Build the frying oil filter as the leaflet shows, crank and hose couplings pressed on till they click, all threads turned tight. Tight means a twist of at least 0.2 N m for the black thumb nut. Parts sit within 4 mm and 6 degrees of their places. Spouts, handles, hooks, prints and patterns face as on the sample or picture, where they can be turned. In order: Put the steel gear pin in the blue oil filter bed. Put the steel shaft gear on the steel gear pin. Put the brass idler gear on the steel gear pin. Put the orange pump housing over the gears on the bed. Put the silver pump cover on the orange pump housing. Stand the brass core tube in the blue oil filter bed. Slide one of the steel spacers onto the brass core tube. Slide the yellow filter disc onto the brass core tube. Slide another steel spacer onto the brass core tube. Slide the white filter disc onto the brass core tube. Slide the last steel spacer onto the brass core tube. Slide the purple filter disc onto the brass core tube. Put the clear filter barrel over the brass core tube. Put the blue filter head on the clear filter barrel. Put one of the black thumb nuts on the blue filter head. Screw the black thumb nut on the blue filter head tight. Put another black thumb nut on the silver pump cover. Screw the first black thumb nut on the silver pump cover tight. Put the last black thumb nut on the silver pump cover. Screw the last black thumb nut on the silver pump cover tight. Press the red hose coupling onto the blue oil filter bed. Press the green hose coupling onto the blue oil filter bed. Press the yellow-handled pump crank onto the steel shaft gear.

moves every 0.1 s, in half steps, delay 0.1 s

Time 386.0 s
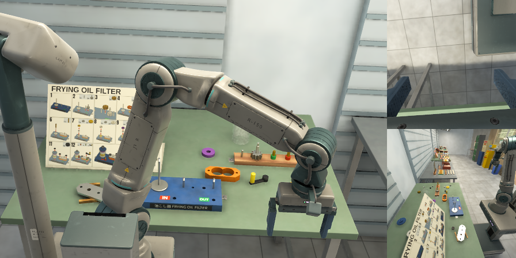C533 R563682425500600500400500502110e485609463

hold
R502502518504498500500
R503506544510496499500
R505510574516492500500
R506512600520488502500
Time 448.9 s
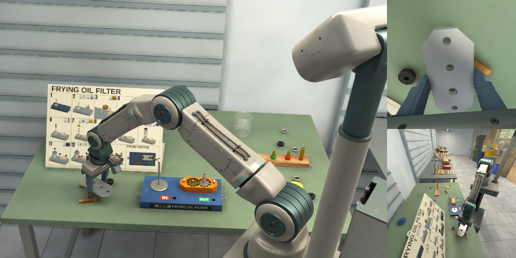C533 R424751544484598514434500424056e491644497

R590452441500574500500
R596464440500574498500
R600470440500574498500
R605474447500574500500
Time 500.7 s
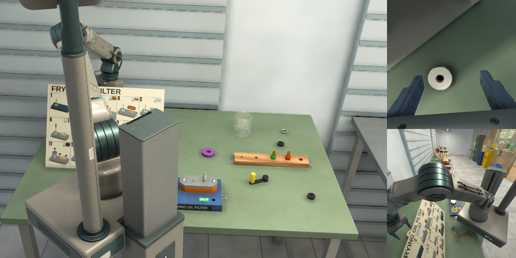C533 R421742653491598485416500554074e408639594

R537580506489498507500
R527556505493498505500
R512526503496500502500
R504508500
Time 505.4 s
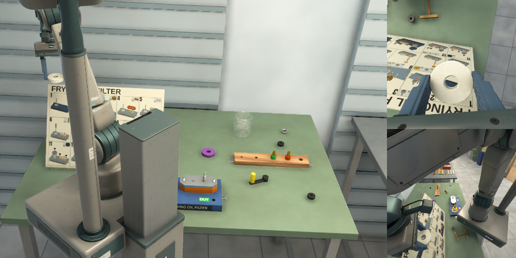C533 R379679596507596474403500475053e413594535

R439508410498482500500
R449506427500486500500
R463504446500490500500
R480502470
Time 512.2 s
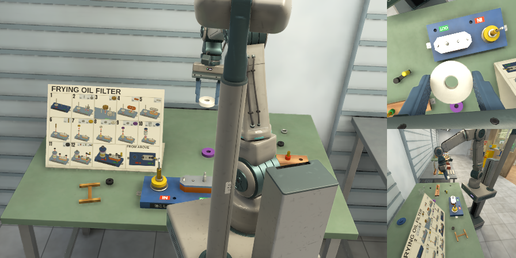C533 R518681573495596473402500517053e534593508

B511499490
hold
hold
hold
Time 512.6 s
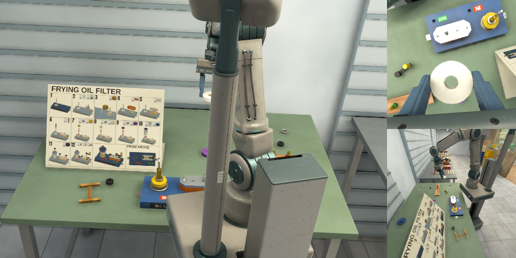C533 R520681580494596473402500521053e534593514

hold
hold
hold
hold
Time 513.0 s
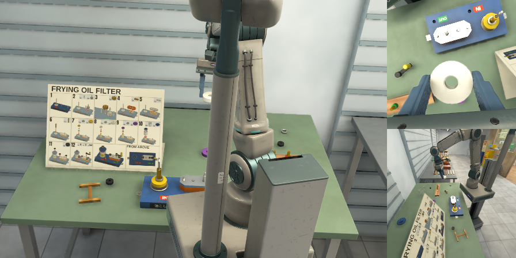C533 R520681579494596473402500521053e534593514

hold
hold
hold
R478516486 B500500500
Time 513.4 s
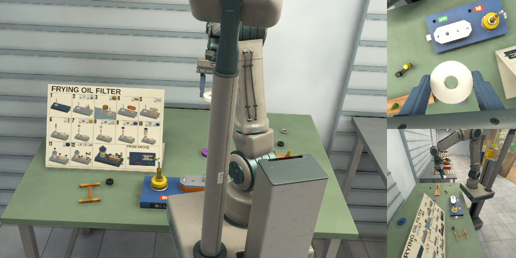C533 R520681580494596473402500521053e534593514

R452534469500502500500
R426550454
R413560446500504500500
R407566443500504500500
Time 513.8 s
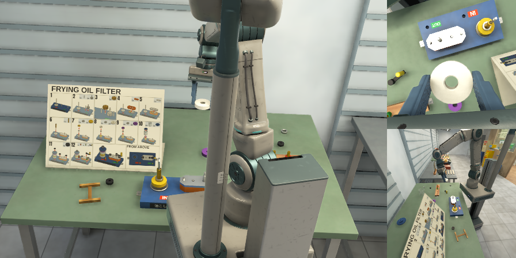C533 R511687574493596473403500522053e533593513

R407568443500504500500
R407568443500504500500
R411572444500504502500
R424584453500504502500
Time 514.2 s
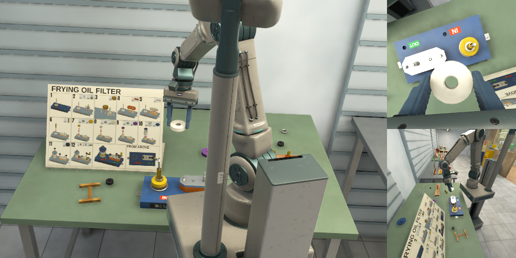C533 R488704560493596473403500525053e523595514

R441592463
R465584478500502500500
R487562491
R498532498500502502500
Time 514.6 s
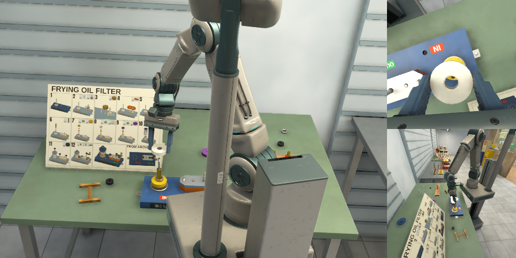C533 R476723553492596473404500527053e512601521

hold
hold
R500500500
hold
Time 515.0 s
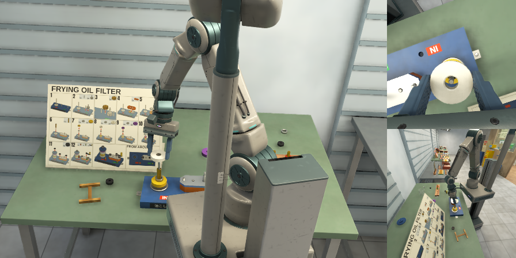C533 R476725553491596473404499528053e512601522

R500500504
R503498506
R502502504
R500506502
R500518500
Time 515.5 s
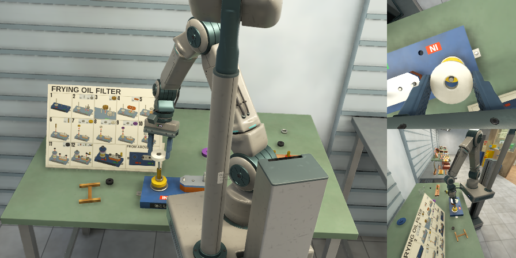C533 R477726553491596473404499528053e512602523

R500532500
R500546500
R500552500
R502544500e474524521
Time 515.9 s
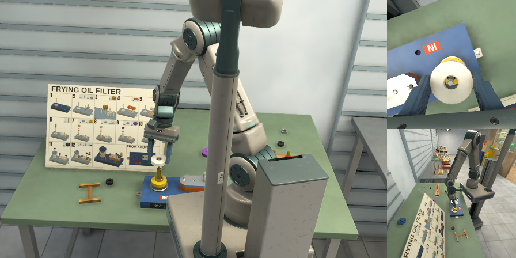C533 R477732553491596473404499528053e509605526

R502532500e480518514
R500516498
hold
hold
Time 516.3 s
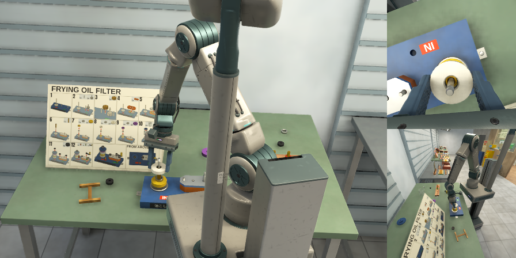C533 R477740553491596473404499528053e505609530

R500520500
R500540502
R500542502
R500532500
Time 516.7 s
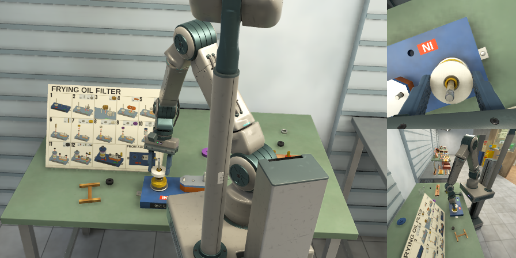C533 R477745554491596473404499528053e503612534

R500518498
R500504500500500500509
hold
hold
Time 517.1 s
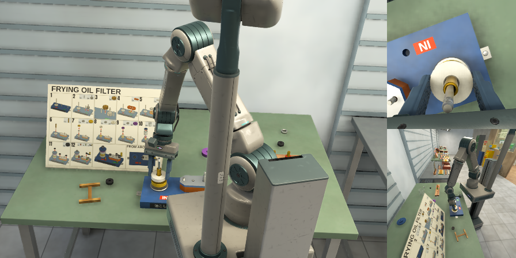C533 R476748553491596473404499528062e502614535

R502500500
hold
hold
R500500500
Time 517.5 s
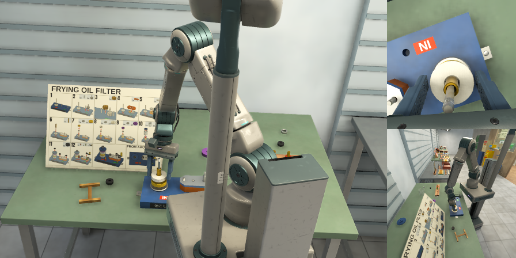C533 R477748553491596473404499528062e502614535

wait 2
R502470502502502500500
R509442509
R536436532508506497500
R567448557511510495487
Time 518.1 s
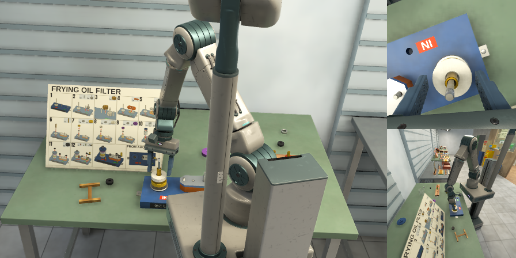C533 R478740555491596475404499529062e507608530

R589470572511510495500
R598490581511510495500
R599504585513510494500
R598512583513510494500
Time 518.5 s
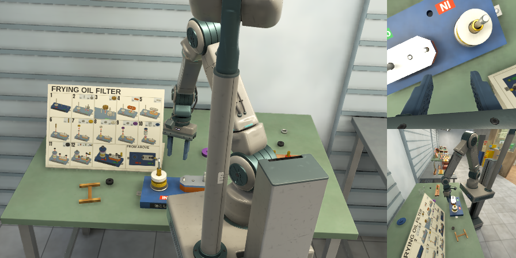C533 R498735571493599485407500537049e515606533

R600518581513512494500
R600520581513512494500
R600520583513510492500
R600520581513510492500
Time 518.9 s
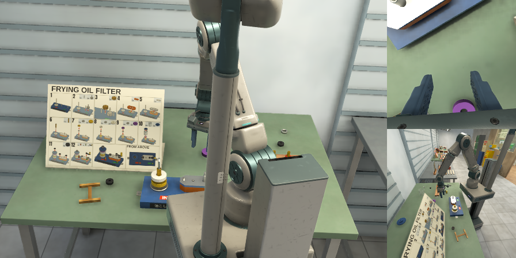C533 R520739589496600495411499545049e521610543

R600522581513512492500
R600520581513512492500
R598520583513510492500
R598520581511510493500
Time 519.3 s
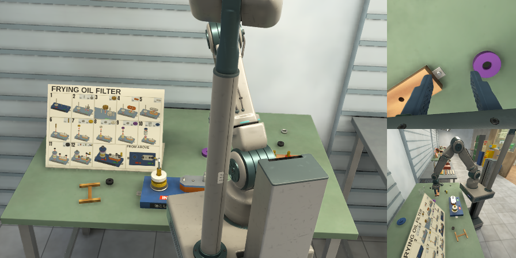C533 R542743607502600504415500552049e529617554

R600520581511510493500
R600520581513512490500e530548547
R600518581513512490500e527552545
R598518583513510490500
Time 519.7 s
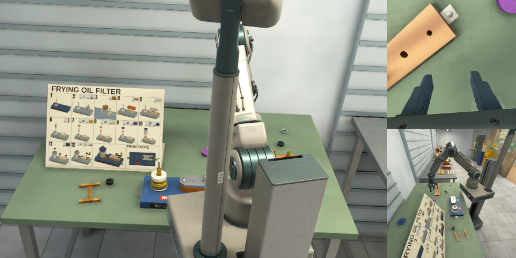C533 R561747623508599511419500558049e534625562

R600520583513510490500
R600520581511512491500
R598518581511512491500
R598518581511510491500
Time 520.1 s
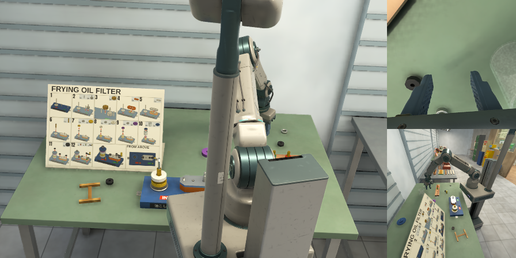C533 R586752643517597519425500566049e545642574

R596520581511510491500
R591518576511510491500
R572514560509508491500
R549508543507506493500
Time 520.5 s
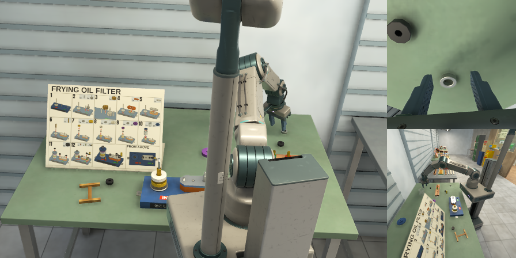C533 R605756658524594523430500571049e553655579

R525504521
hold
R498498502
hold
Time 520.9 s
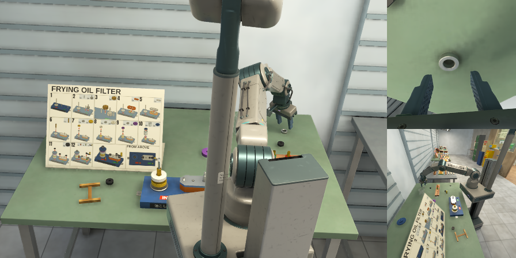C533 R612757663527593525432500573049e557663581

R500502500
R502518498
R502532496
R502538496
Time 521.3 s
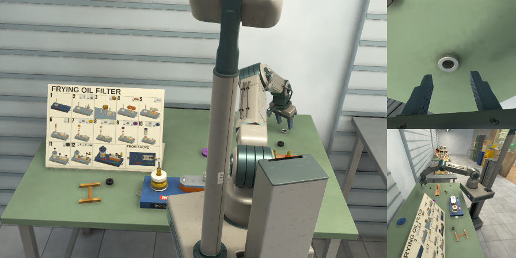C533 R612759663527593525432500573049e558665581

R502532498
R500516500
hold
R500502500
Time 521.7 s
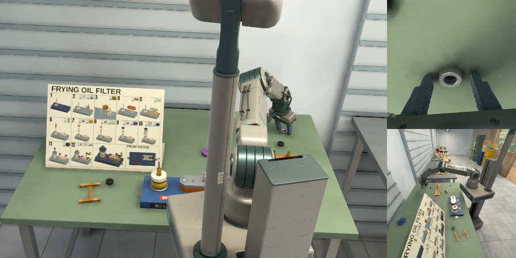C533 R612765663527593526432500573049e558668582

R500502500500500500473
hold
hold
hold
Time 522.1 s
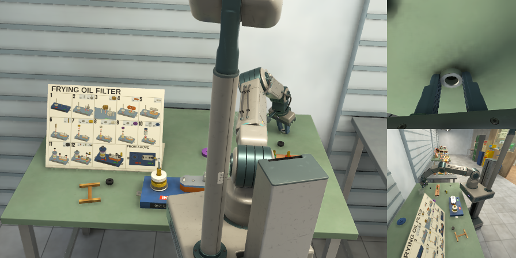C533 R612765663527593526431500573027e558668582

hold
R502500498500500500494
hold
hold
hold
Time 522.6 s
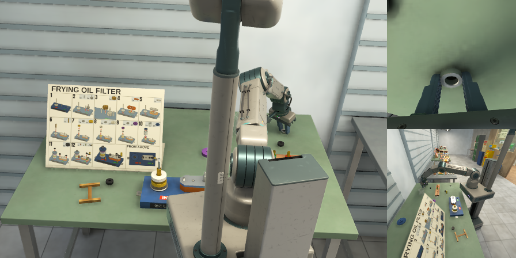C533 R612765663527593526432500573027e558667582

R494474497
R484446488
R460426468
R436428449
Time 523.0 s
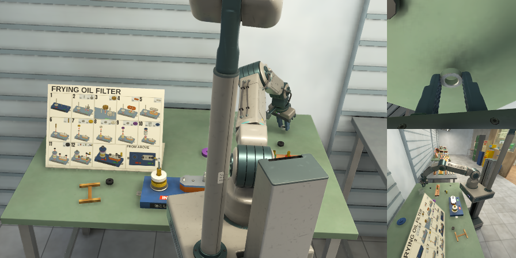C533 R608755660527593526431500573027e554656579

R420436435
R413448428
R409458426
R407464424
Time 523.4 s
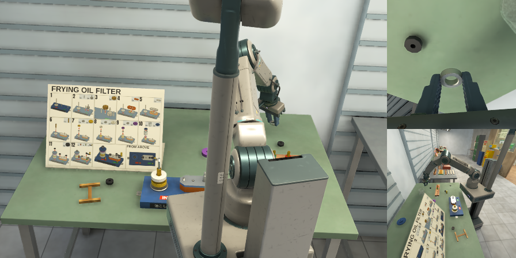C533 R590744645527593526431500573027e538635570

R405468425
R404470423
R406472422
R405472425e422456433
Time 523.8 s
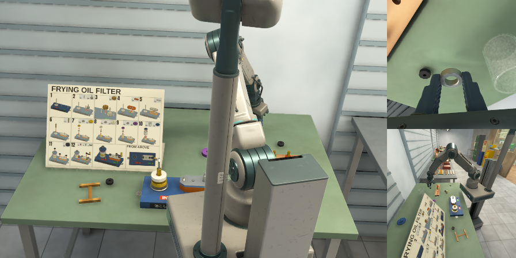C533 R569737628527593526431500573027e523622557

R405472425e423462427
R405472425e428464422
R407472424e432468415
R407472424500500500500
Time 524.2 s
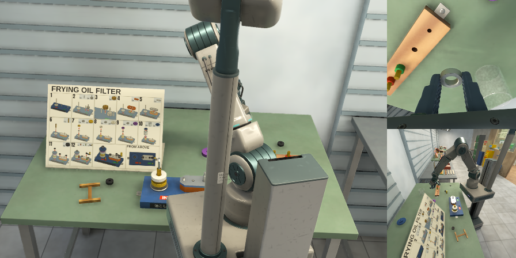C533 R550732613527593526431500573027e511616545

R407474424
R407472424
R405472427500502500500
R405472425
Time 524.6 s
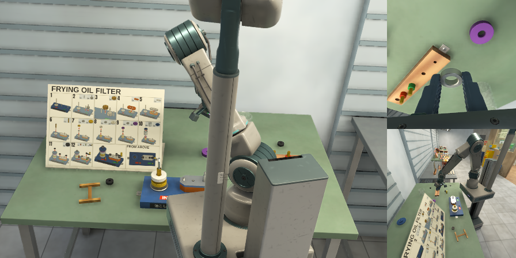C533 R530726596527593526431500573027e498610524

R405474425500500500500
R405474425
R405476425
R405478425
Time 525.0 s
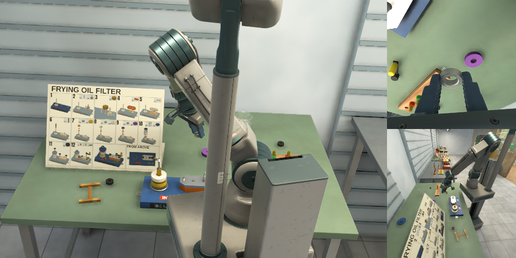C533 R506719578527593526432500573027e488608495

R405482425
R405490425
R407506426
R416520433
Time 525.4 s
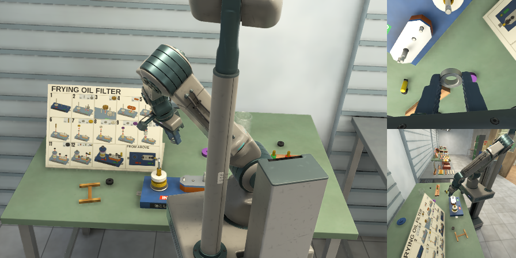C533 R486717561527593526432500573027e485612476

R442534454
R471542477500500502500
R491528493
hold
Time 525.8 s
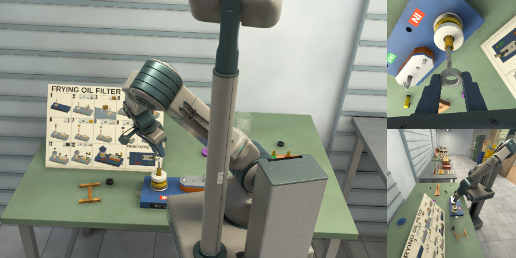C533 R477724554527593526432500573027e481616472

R502500500
hold
R500502500
R500504498
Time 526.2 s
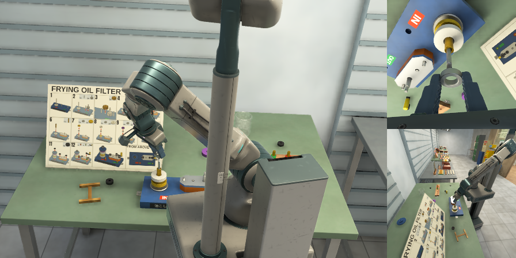C533 R477724554527593526432499573027e481616473

R502508498
R502508500
R500508500
R500518500
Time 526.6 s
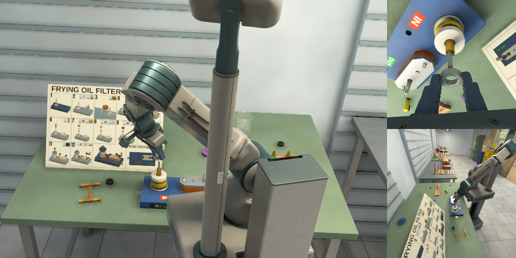C533 R477726554527593526432499573027e480617473

R500532500e478520505
R500546500
R500554500
R500546500
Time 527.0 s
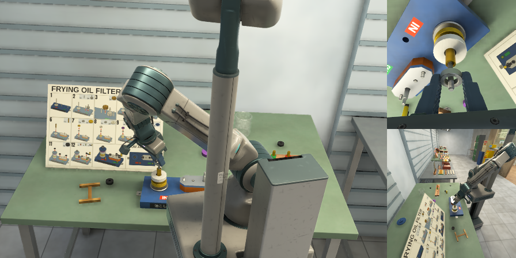C533 R477734554527593526432500573027e476621474

R502530502
R502514500
R500508500
hold
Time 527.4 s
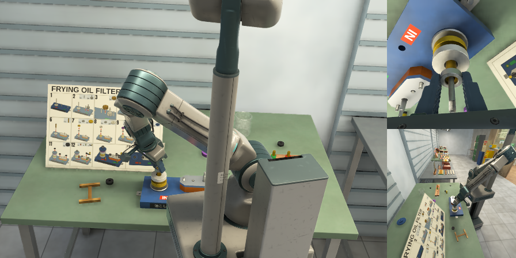C533 R477740554527593526432499573027e473624477

hold
R500510500
R500524502
R500526502
